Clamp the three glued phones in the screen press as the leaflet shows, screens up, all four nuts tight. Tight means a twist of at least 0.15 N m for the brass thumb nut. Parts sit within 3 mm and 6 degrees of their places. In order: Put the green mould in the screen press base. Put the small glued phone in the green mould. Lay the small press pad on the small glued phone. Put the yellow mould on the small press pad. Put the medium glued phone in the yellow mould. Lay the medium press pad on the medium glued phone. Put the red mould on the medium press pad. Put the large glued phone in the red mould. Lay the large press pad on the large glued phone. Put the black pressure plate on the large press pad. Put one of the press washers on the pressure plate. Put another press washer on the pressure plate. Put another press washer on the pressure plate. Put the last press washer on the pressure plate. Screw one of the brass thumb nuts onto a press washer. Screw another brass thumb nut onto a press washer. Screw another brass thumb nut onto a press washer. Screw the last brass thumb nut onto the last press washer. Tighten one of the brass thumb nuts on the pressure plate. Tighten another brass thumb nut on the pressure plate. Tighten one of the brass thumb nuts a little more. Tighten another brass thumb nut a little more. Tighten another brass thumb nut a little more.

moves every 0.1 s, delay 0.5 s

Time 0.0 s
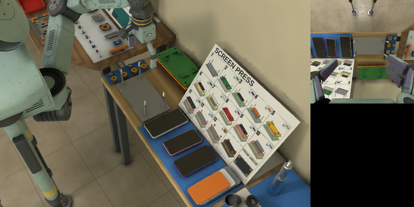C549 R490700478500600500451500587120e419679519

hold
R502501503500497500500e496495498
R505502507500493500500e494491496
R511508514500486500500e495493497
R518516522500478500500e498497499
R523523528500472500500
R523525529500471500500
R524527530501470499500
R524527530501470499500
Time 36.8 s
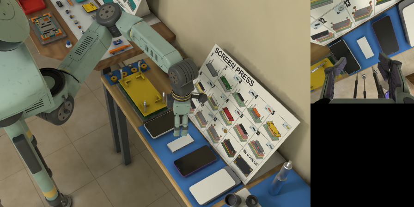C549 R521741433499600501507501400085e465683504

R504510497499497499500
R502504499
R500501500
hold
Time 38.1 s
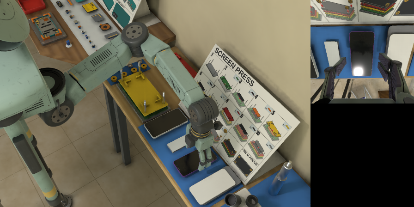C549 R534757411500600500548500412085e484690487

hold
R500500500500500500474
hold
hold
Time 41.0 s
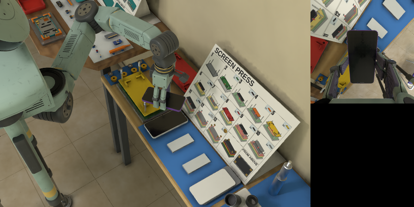C549 R504730462501600500452500412071e436688520

R482542528500516501500e467520503
R489548517500510500500e481527504
R495540507
R498527502
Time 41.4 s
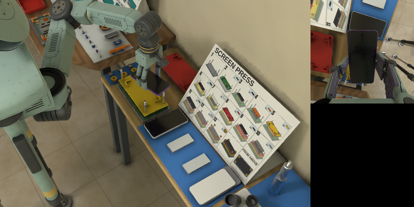C549 R492730482500600500423500437071e413689523

R500513500
hold
hold
hold
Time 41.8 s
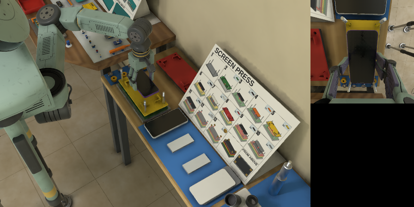C549 R486749491500600499413499451071e403698525

hold
hold
hold
R499504500500501500500
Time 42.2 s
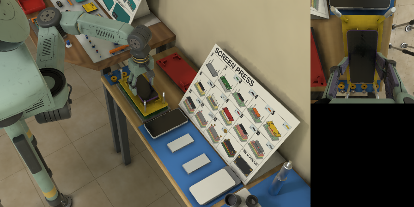C549 R486752491500600500413500450071e403699525

R499509500
R499511500
R500510500
R500508500
R500508500500500500514
R500504500500500500512
hold
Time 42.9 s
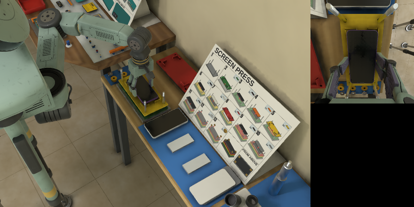C549 R486755491500600500413500451071e403701525

hold
hold
hold
hold
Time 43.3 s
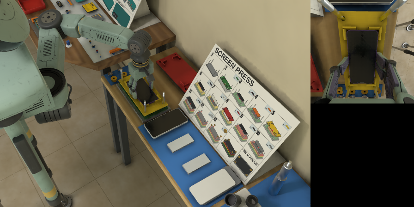C549 R486758491500600500413500451075e403702525

hold
R501492499
R502482497500499500500
R506468490500495500500
R511461481500491500505
R518463471500487500500
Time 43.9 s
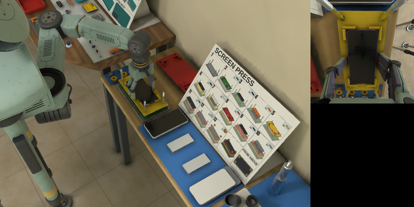C549 R486758491500600500413500451083e403702525

R522471463500485500500
R525477459500483500500
R525483458500482500497
R526489457500481500500e544478488
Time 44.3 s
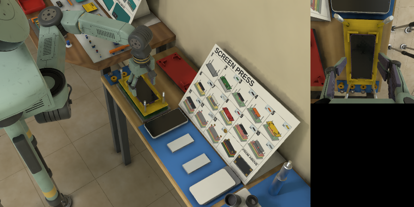C549 R489746487500600500416500445083e407695524

R526493458500481500500e548494490
R527496456499481499500e550500488
R527498456499481499500e550506487
R526500457500482500500e548501482
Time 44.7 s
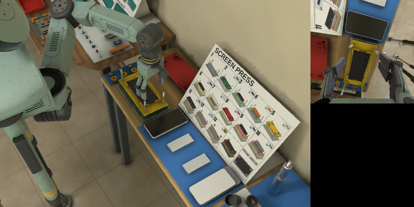C549 R498736470500600500432500427088e424683520

R526501456500481500500e546497478
R526503457500481499500e545503477
R527504456500481499500e545505474
R527507457499481500500
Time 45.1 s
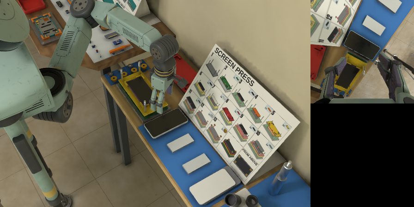C549 R509734452500600500455500411085e444681515

R526507458500482499500e538504470
R526509457500481499500e539512469
R526511457499481499500e536510467
R527513457499481499500e532504464
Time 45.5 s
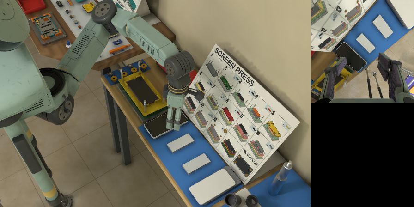C549 R519735433499600500481500402085e464682504

R526514457500482499500e529502461
R526516457500481499500
R526519458500481499500
R524523460500482499500
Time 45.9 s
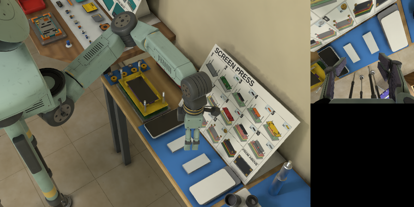C549 R530739415499600500508500400085e480684489

R521526465499485499500
R515525478499490499500
R507520491
R502511498500499499500
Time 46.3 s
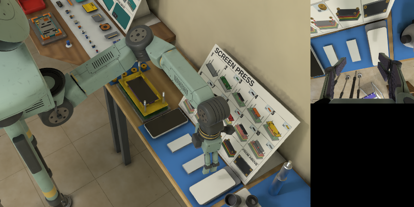C549 R539744399499600500532501405085e489685476

R501504500
hold
R500501500
hold
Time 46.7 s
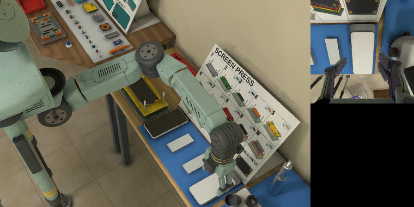C549 R546755386499600500549501413085e497691461

hold
hold
R499508501
R498515501
R498517501
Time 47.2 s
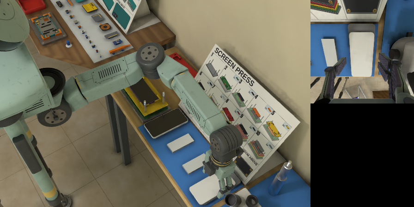C549 R546756386500600500549500413085e497691461

R499513500
R500507500
hold
hold
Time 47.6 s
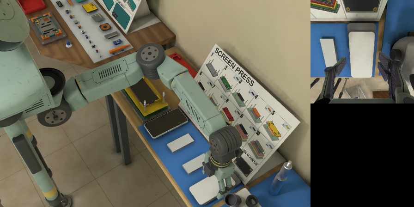C549 R546759386500600500549500413085e497692462

R500500500500500500474
hold
hold
hold
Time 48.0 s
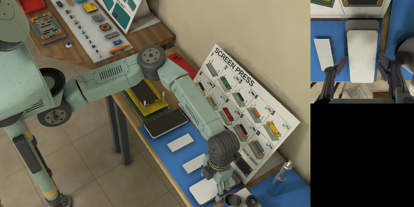C549 R546763386500600500549500413085e498694462

hold
hold
hold
hold
hold
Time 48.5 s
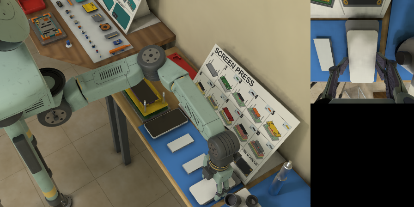C549 R546763386500600500549500413071e498694462

hold
R498491502500501500500
R496481506500502500500
R491470516500507500500
